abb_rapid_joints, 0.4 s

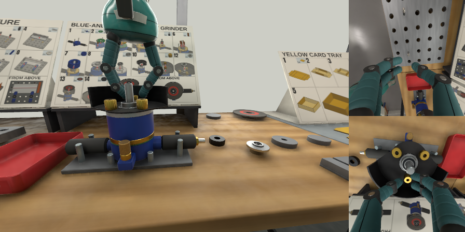R joints 119 37 -69 99 94 -92 -9, 457 43 131, 9 6 -99, -14 99 5, 17, tips 0 -18 145, 12 16 147, -12 16 147. L joints 114 118 -75 113 -69 98 14, 372 452 195, 0 0 -100, 98 -17 0, 19, tips 0 19 145, 12 -18 146, -12 -18 147. Torso joints 396. Base. Head -6 16. Camera 190 -10 149, 96 -10 -27, -11 -99 0
T_ROB_R: MoveAbsJ [118.8,37.0,-69.1,99.0,93.9,-92.0,-9.5], vmax, fine, tool0;
T_ROB_R: g_MoveTo 16.7;
T_ROB_R: Set_thumb [0.0,-17.6,145.4];
T_ROB_R: Set_index [11.5,16.0,147.0];
T_ROB_R: Set_middle [-11.5,16.4,146.7];
T_ROB_L: MoveAbsJ [114.3,117.8,-74.7,113.3,-69.1,98.3,13.6], vmax, fine, tool0;
T_ROB_L: g_MoveTo 19.2;
T_ROB_L: Set_thumb [0.0,18.6,145.1];
T_ROB_L: Set_index [11.5,-17.7,146.5];
T_ROB_L: Set_middle [-11.5,-17.7,146.7];
Set_torso [396.1];
Set_base [0.0,0.0,0.0];
Set_head [-6.1,15.8];

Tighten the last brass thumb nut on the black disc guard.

T_ROB_R: MoveAbsJ [117.9,37.0,-69.6,99.7,93.0,-91.3,-9.1], vmax, fine, tool0;
T_ROB_R: Set_thumb [0.0,-18.0,145.4];
T_ROB_R: Set_index [11.5,16.2,146.9];
T_ROB_R: Set_middle [-11.5,16.1,146.6];
T_ROB_L: g_MoveTo 19.3;
T_ROB_L: Set_thumb [0.0,19.5,145.1];
T_ROB_L: Set_index [11.5,-18.5,146.5];
T_ROB_L: Set_middle [-11.5,-17.6,146.8];
Set_base [0.0,-0.1,0.0];
